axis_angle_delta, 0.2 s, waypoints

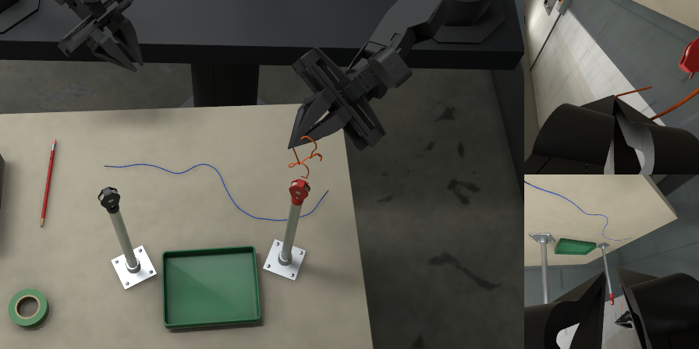R 328 -143 183, 56 68 -48, -79 61 -5, 14. L 585 104 380, 76 -64 9, 60 65 -46, 0. Camera 1031 22 1178, -45 4 -89, 1 100 4

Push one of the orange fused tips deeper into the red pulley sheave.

right position: 0.0 0.0 0.0
left position: 0.0 -0.9 -0.4; rotation: 0.73 -0.68 -0.02 6.3
